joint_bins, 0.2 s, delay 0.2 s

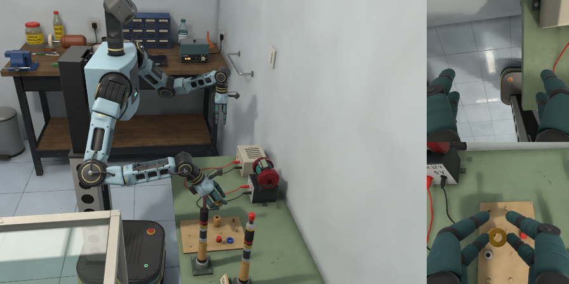R joints -19 37 10 118 37 -61 94, 466 -361 887, 61 7 -79, 10 -99 0, 21, tips 19 -19 131, 19 18 131, -19 20 132, -19 -20 132. L joints 30 24 -18 94 33 -115 110, 497 255 930, 0 0 -100, 0 -100 0, 112, tips 19 66 131, 19 -66 131, -19 -66 131, -19 66 131. Torso joints 760. Base. Camera 357 -1455 1810, 6 85 -52, 100 -4 5

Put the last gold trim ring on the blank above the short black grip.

116 131 163 137 154 113 116 48 128 128 128 128 128 128 128 128 128 128 128 128 128 128 128 128 128 128 128 255 128 128 128 128 128 128 128 128 128 128 128 128 128 128 128 128
